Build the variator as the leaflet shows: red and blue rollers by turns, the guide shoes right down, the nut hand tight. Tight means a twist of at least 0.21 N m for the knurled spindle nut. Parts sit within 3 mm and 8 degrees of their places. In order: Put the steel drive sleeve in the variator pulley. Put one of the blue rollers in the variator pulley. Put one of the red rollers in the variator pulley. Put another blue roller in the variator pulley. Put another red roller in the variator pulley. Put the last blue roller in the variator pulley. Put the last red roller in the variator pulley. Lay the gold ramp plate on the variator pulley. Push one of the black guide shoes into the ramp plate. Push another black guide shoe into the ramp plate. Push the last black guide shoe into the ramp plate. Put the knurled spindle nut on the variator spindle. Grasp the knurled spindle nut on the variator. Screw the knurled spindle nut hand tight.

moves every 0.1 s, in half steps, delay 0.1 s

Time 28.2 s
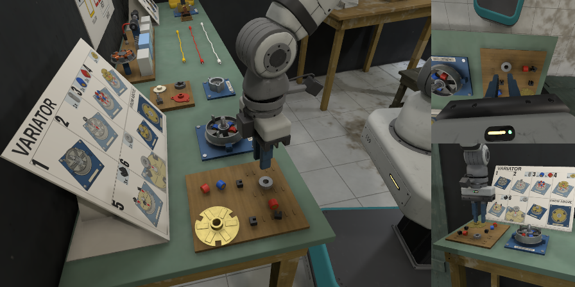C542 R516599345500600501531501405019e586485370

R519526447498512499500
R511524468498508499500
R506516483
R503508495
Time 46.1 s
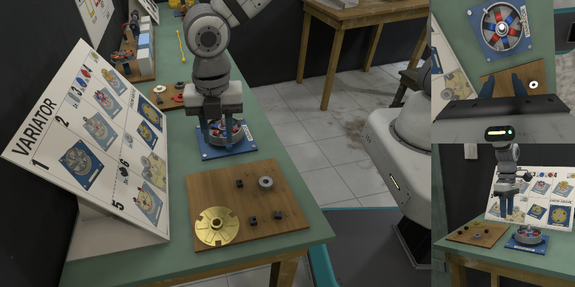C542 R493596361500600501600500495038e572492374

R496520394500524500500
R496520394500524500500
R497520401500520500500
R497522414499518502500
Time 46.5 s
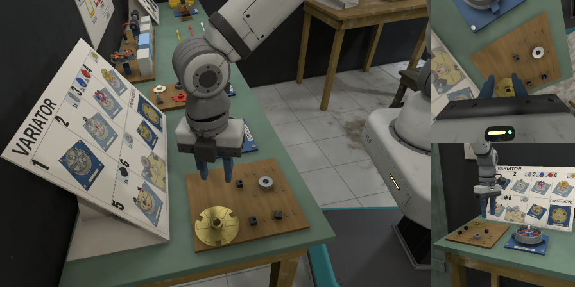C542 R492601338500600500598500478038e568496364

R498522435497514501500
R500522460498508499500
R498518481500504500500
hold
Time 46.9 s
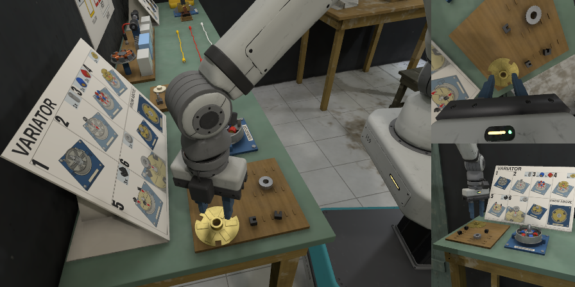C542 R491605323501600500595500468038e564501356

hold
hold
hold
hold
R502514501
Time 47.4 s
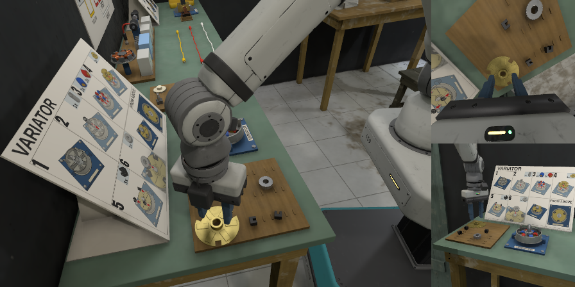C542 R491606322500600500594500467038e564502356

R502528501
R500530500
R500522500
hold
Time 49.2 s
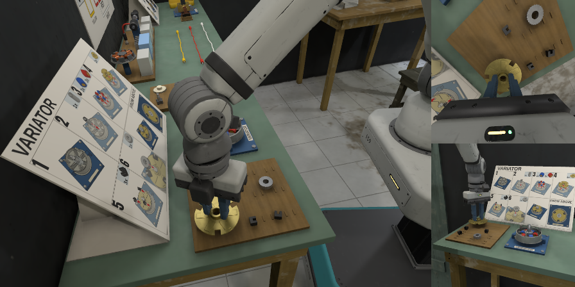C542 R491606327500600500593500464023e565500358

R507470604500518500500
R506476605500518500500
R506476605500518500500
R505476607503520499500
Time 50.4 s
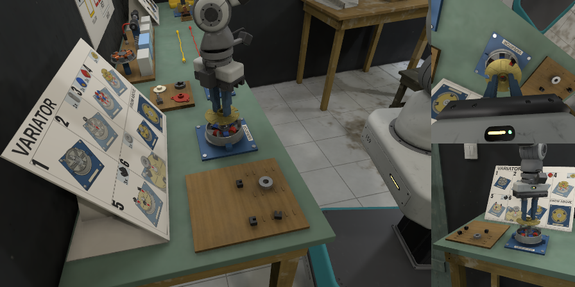C542 R495594388500600499574500433023e575490385

R502528501
R502524501
R501522498
R500514500
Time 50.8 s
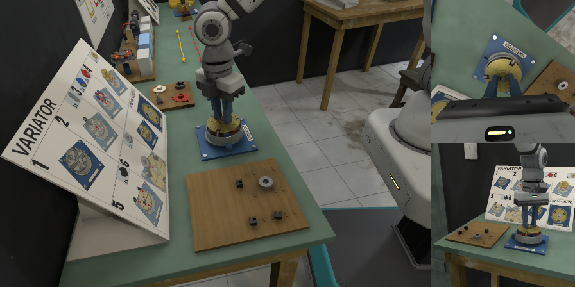C542 R495601389500600500574500432023e572491385

R500504500
hold
hold
hold
R500500500500500500510
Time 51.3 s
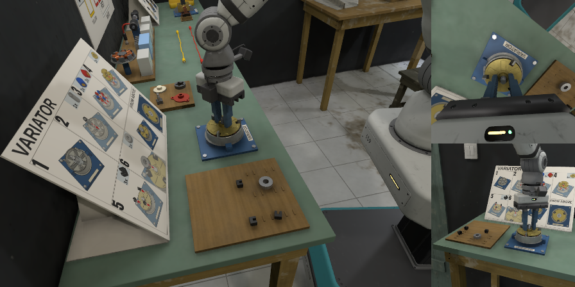C542 R495603389500600500574500432023e571492385

R500500500500500500508
hold
hold
hold
hold
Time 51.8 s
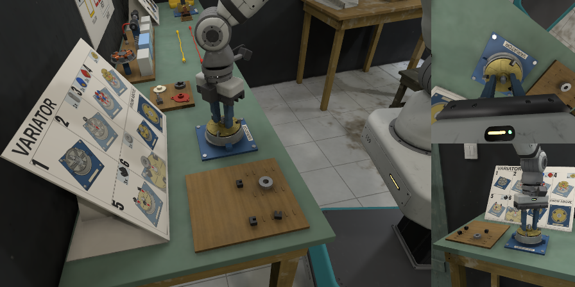C542 R495603389500600500574500432031e571492385

R500490500
R500470500
R503456488500506500500
R508454466500514500500
R510472443500524500493
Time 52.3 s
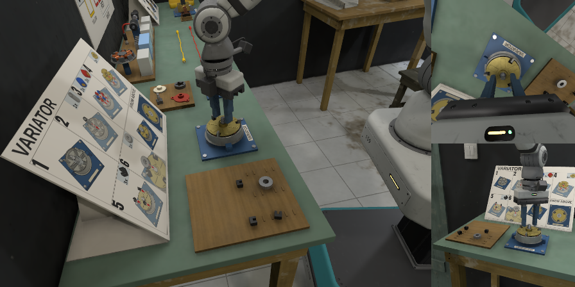C542 R496598388500600500572500431031e574490385

R513498424500532500500
R516518417500536500500
R518524413500538500500
R516524412500538500500
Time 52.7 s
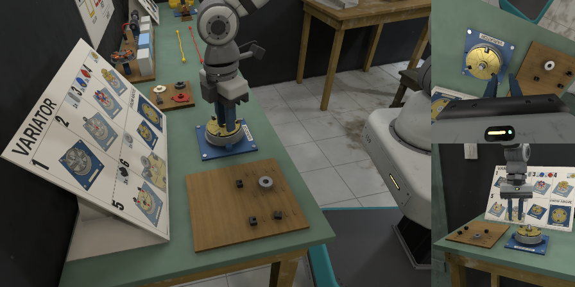C542 R498596373500600500555500417024e577489379

R516524412500536500500
R515524418500534500500
R515524429500532500500
R511524445500524500500
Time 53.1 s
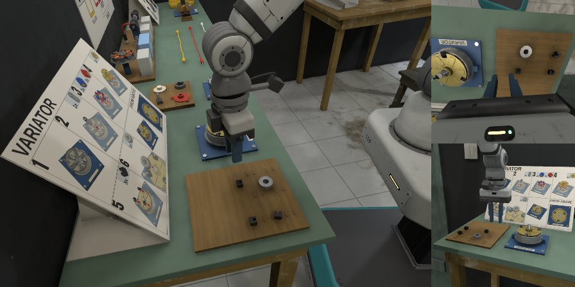C542 R501601354500600500531500405024e576490372

R506524465498514499500
R503516484497508501500
R502506496
hold
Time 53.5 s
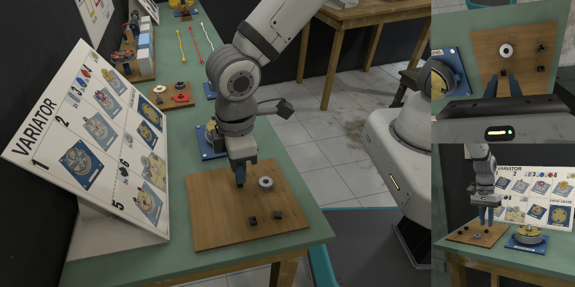C542 R503606346500600500518500402024e574492368

R500500500
hold
hold
R500512500
R500524500500498500500
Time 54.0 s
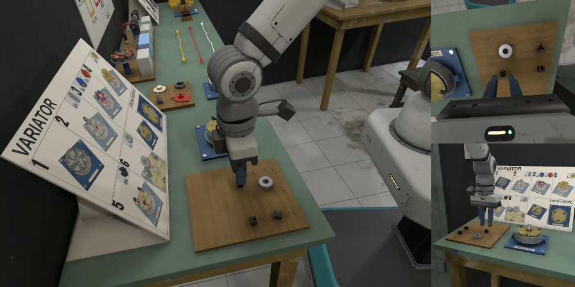C542 R503606346500600499518500402024e574492368

R500526500
R500520500
R502510501
hold
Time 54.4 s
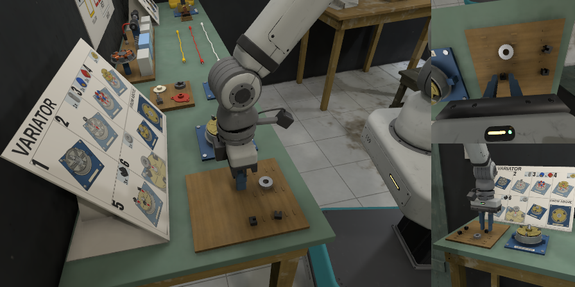C542 R503611346500600500519500402024e571493367

R500500500
R500500500500500500476
hold
hold
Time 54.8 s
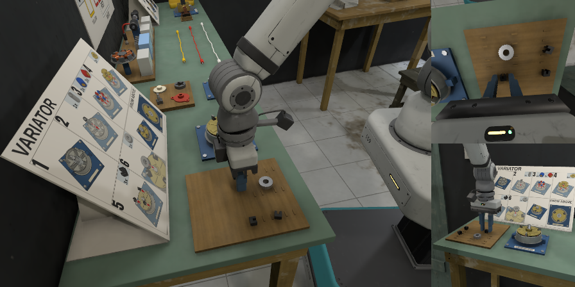C542 R503612346500600500519500402024e571494367

hold
hold
hold
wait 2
R499486511
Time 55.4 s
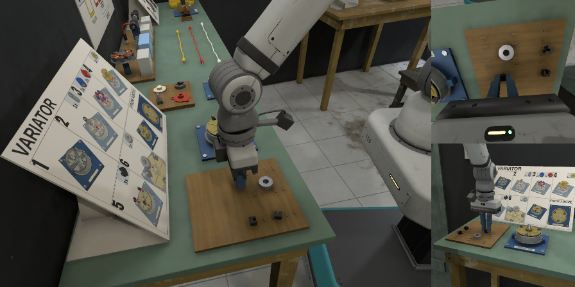C542 R503612346500600500519500402013e571494367

R500470527
R502462555
R503464577
R502466592
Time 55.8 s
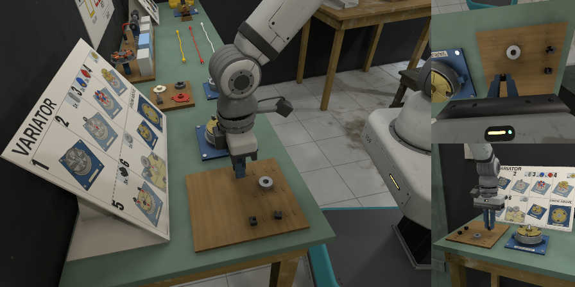C542 R503607352500600499519499402013e574491370

R504468597501498498500
R503470599
R503470599
R503474595
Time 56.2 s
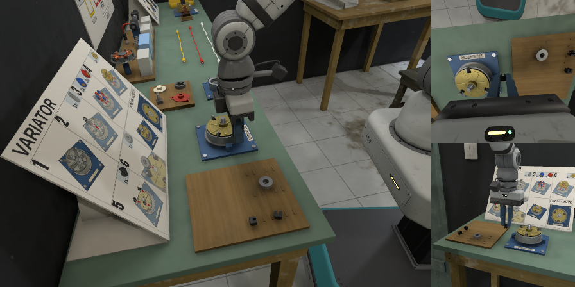C542 R504600373500600499520499402013e579488379

R503482581
R501504554
R500524527
R500528509
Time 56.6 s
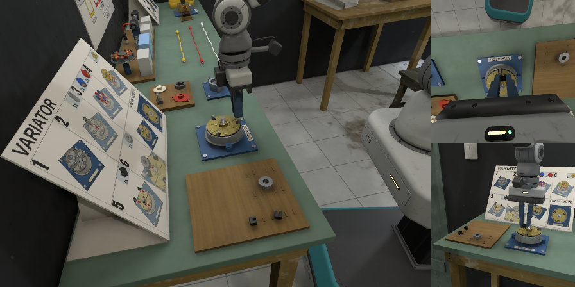C542 R505597390500600499519499402013e581487385

R499520502
R500516500
R500516500
hold
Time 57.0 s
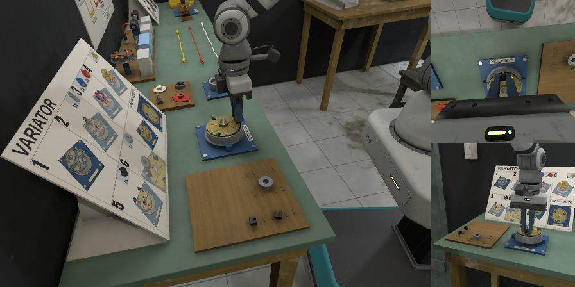C542 R504602391500600500520500402013e579488386

hold
R500500500
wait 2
R500500500500500500510
R500500500500500500507
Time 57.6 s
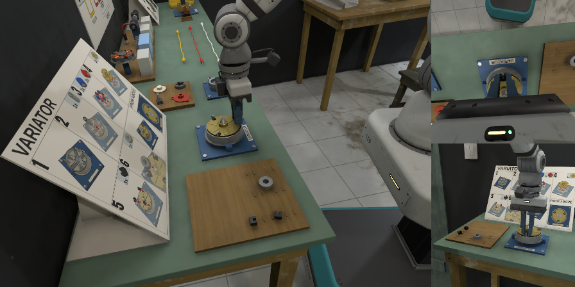C542 R504603391500600500519500402013e578488386

hold
hold
R501488498
R502470496
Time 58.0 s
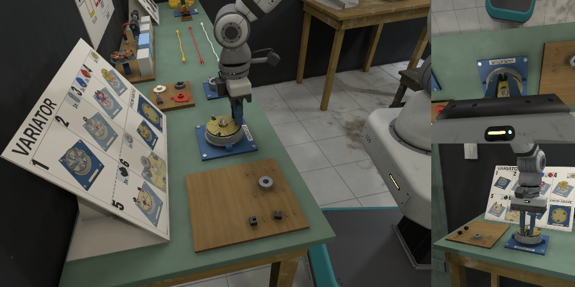C542 R504603391500600500520500402020e578488386

R502464477500500500504
R505476440
R504490411500502500500
R505504398500504500500
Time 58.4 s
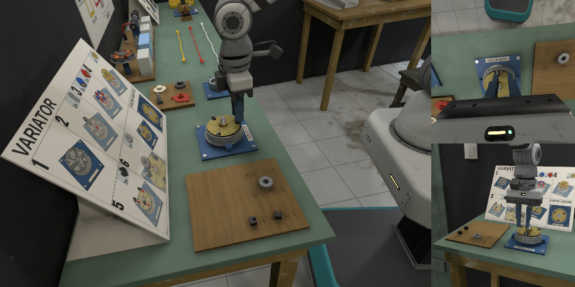C542 R505597385500600500519500402023e581487384

R507510394
R508514393500502500500
R508512393500504500500
R506512392
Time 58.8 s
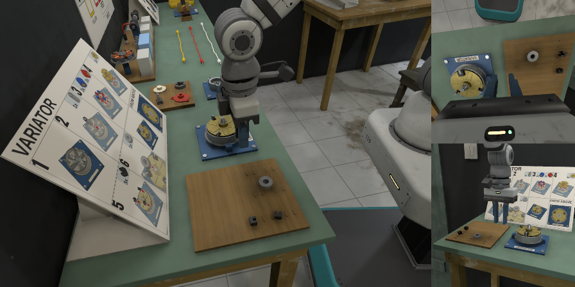C542 R506599362500600500517500402024e581487375

R506512392497502501500
R506514392497504501500
R507514399500504500500
R505516411
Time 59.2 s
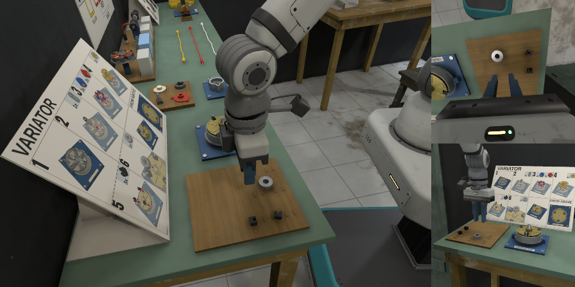C542 R507602338500600500515500401024e578490366

R504518433
R502520459497502501500
R503516481
R501506494
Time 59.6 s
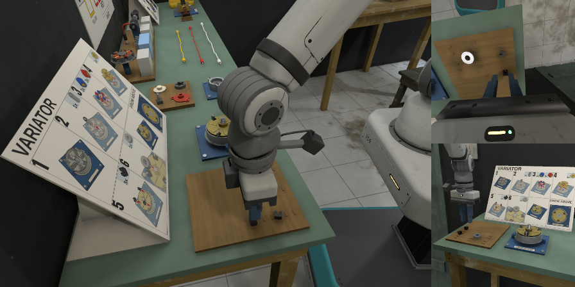C542 R508606323500600500513500401024e575493358

hold
hold
hold
hold
R500512500500498500500
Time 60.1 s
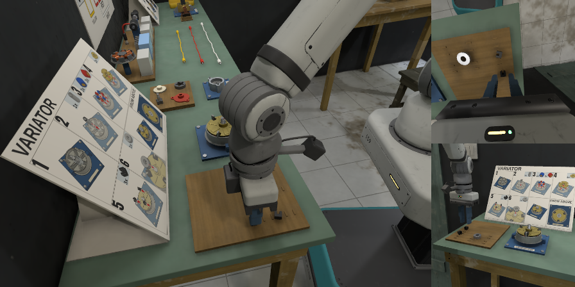C542 R508606323500600500513500401024e575494358

R500524500500496500500
R500528500
R500520500
R500510500
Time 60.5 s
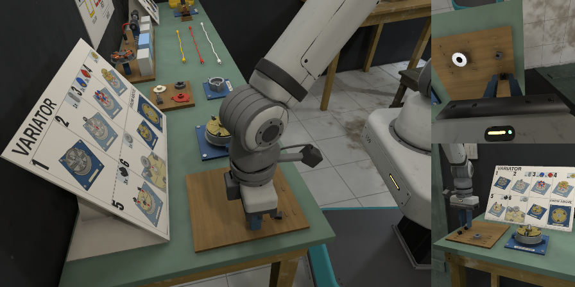C542 R508611323500600500515500401024e573495357

hold
hold
R502500501500500500476
hold
hold
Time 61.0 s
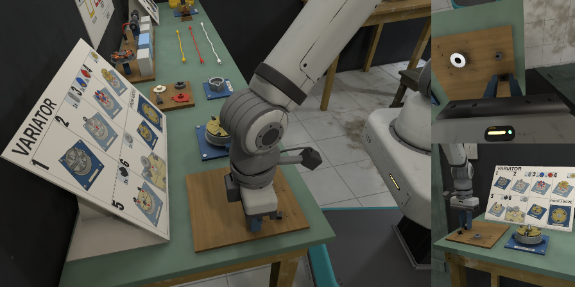C542 R508612323500600500515500401024e572495356

hold
hold
hold
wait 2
R497480505500506500500
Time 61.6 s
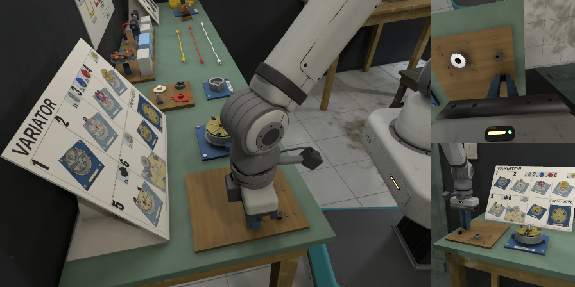C542 R508612323500600500515500401013e573495356

R495464515500516500500
R491456538500536500500
R484462557500556500500
R480472568501570498500
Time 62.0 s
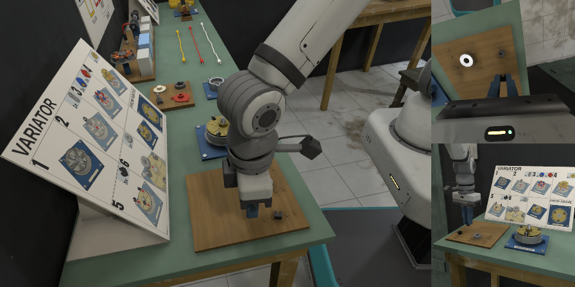C542 R507606326500600500501500400013e575493360

R480482573503576499500
R479486574502576501500
R479486574502574501500
R479486574500576500500
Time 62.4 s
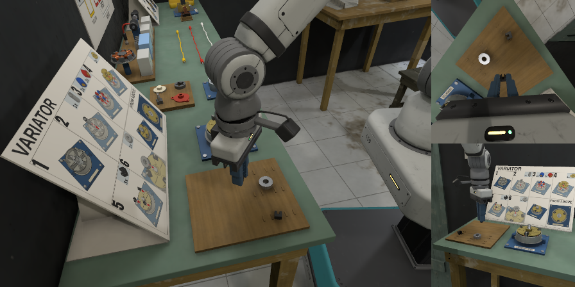C542 R503601342500600500448500414013e576491367

R477486574500576500500
R477486574502576501500
R480486573503576499500
R480488573502576501500
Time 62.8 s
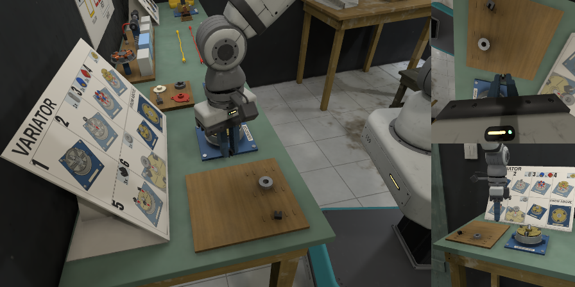C542 R498598358500600500410500456013e575490374

R477488574502574501500
R480490568500570500500
R484498561500562500500
R489514541502542501500
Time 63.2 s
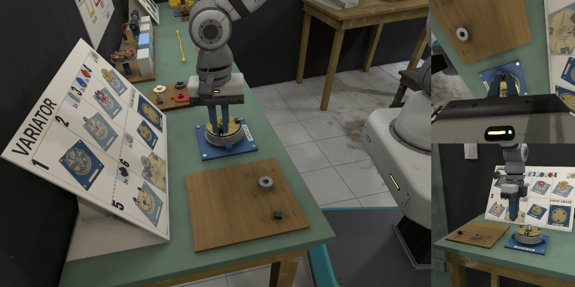C542 R494596374500600500401500511013e574491380

R494526522502522501500
R498528508
R499520502500502500500
R500516500
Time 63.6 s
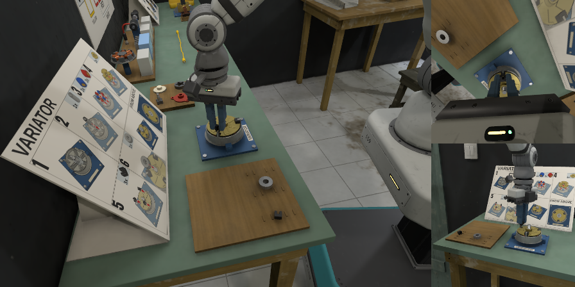C542 R492600380500600500405500531013e571492382

R500516500
hold
hold
hold
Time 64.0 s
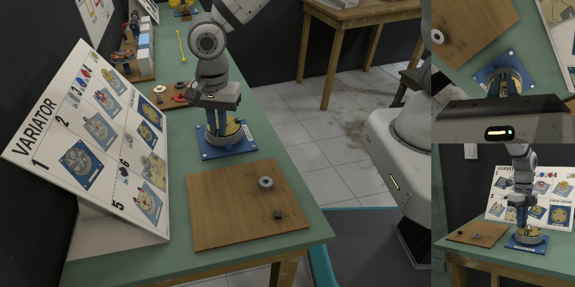C542 R492603380500600500405500532013e569493382

hold
R500500500500500500510
R500500500500500500507
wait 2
R500496500
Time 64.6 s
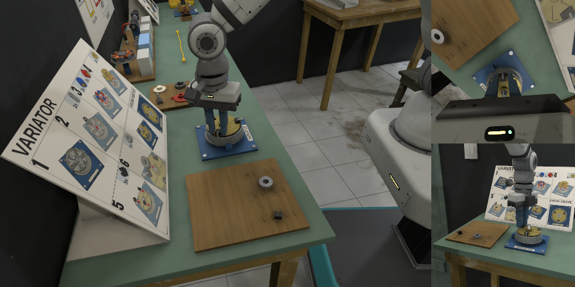C542 R492603380500600500405500532020e569493382

R500482500
R503466495500500500504
R516468472500498500500
R529480445500494500500
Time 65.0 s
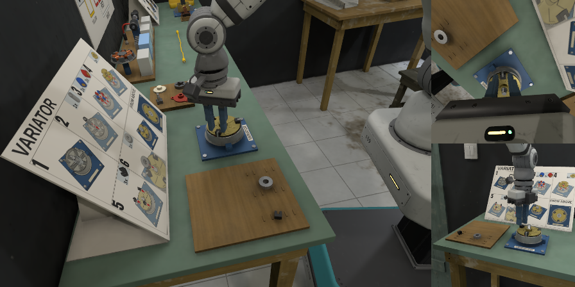C542 R492599380500600500405500532020e571492382

R539494425500492500500
R546506415500490500500
R547512412500490500500
R548514410500490500500
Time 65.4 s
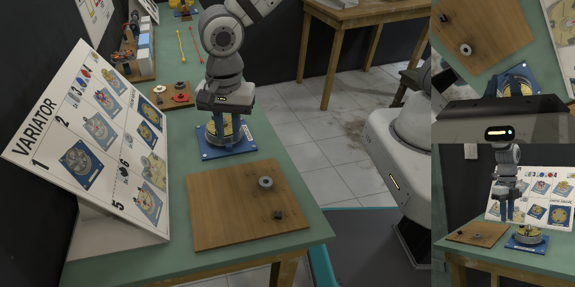C542 R500598365500600500403500526024e577489376

R547514409500490500500
R548512410498490499500
R547512412498490499500
R547512414498490499500
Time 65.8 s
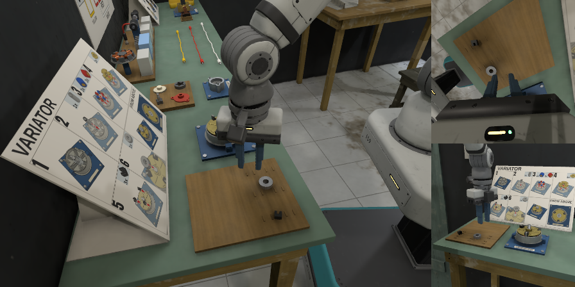C542 R510601345500600500402499519024e581488369

R540514422500492500500
R533516436500494500500
R522520460498496499500
R511520478
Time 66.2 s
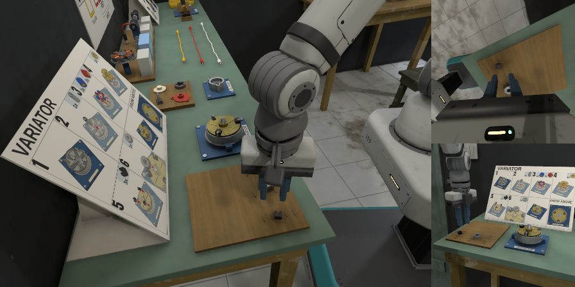C542 R519604328499600501401499513024e584488362

R504512491498498499500
hold
R502500501500500500500
R499500502
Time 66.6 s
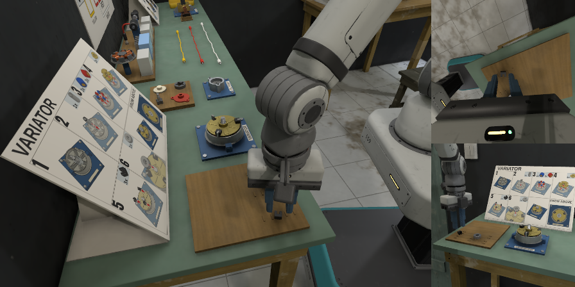C542 R520607325500600500401500511024e583489360

hold
hold
hold
R500512500500506500500
R500524500500510500500
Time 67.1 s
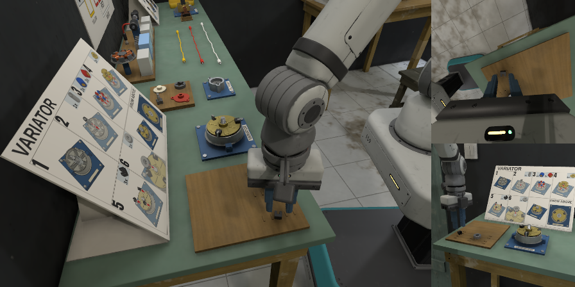C542 R520607325500600500401500512024e583489360

R500526500
R500520500500502500500
hold
hold
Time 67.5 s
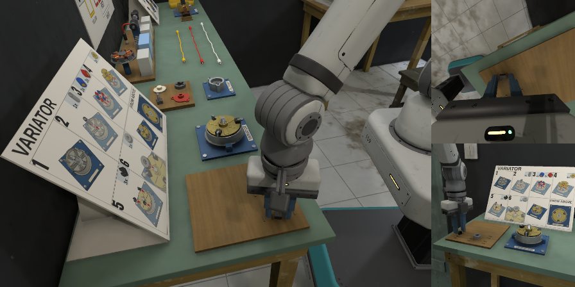C542 R520612325500600500401500516024e580491359

R500500500500500500476
hold
hold
hold
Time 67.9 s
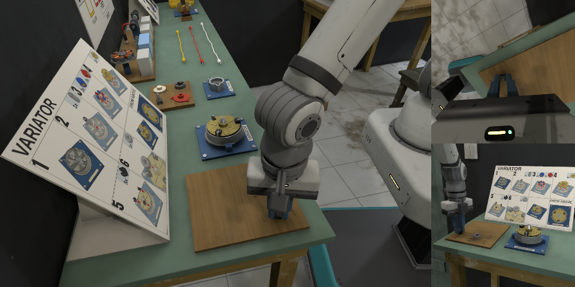C542 R520612325500600500401500516014e580491359

hold
hold
R497480505500498500500
R492462516500494500500
R482454542500486500500
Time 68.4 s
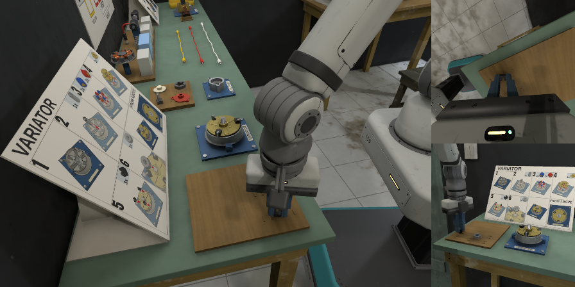C542 R520609326500600500401500515013e580490359

R469458567500476500500
R460468587500468500500
R458476595500466500500
R457482597500466500500
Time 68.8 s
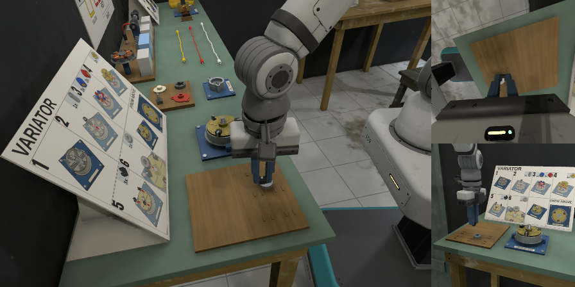C542 R513601342500600500400500496013e583487367

R456482599500464500500
R454482598502464501500
R454482598502464501500
R457482597502464501500
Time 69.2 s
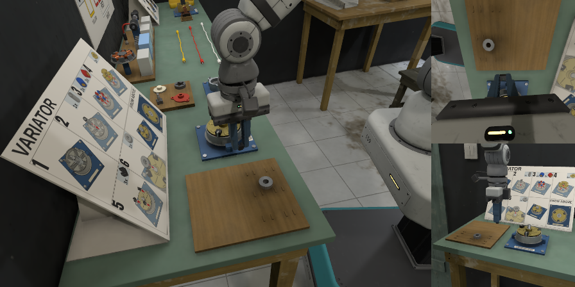C542 R504597363500600500405500470013e580487375

R456482599500464500500
R454482598500466500500
R456484594500466500500
R464496583502470501500
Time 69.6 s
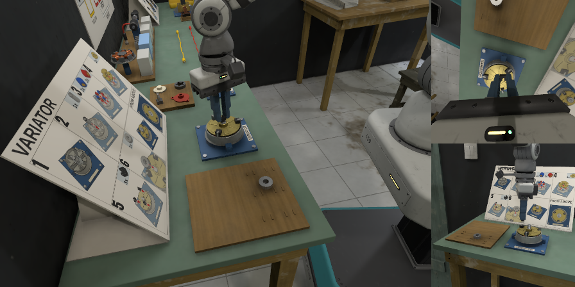C542 R494593385500600499416500446013e576489383

R472512566502476501500
R482530536502486501500
R492538512
R500532500
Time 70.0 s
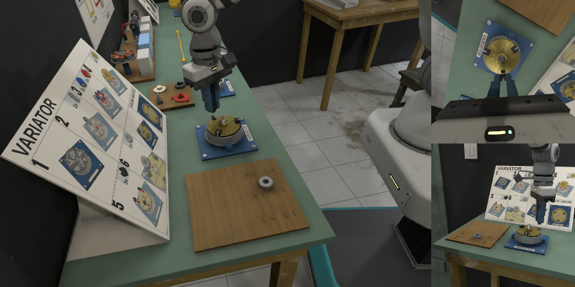C542 R489597396500600500425500434013e570493388

R501522498
R503520499
R500524500
hold
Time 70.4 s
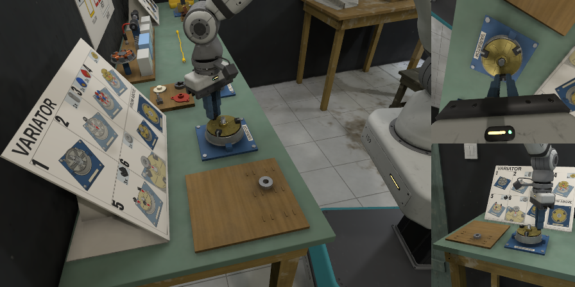C542 R489602396500600500425500434013e568494388

R500500500
hold
hold
hold
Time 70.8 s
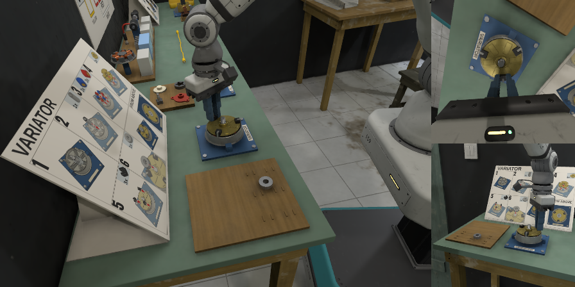C542 R489603396500600500425500434013e567495388

R500500500500500500510
R500500500500500500507
hold
hold
R500488500
